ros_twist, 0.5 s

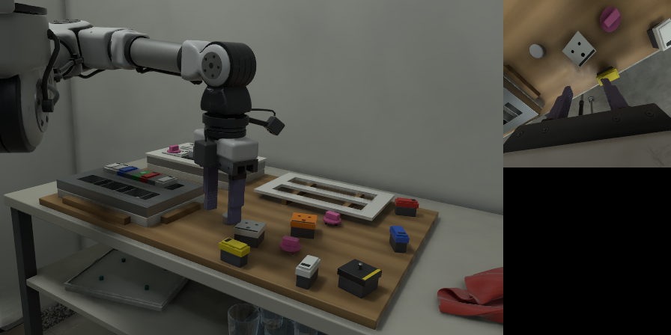R 527 -86 88, 0 1 -100, -19 -98 -1, 57. Base. Camera 70 -532 339, 73 62 -27, 66 -75 5

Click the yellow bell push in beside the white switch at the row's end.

twist: {linear: {x: -0.021, y: -0.069, z: -0.024}, angular: {x: -0.01, y: 0.00, z: 0.35}}
gripper: {position: 0.057}
cmd_vel: {linear: {x: 0.000, y: 0.000}, angular: {z: 0.000}}
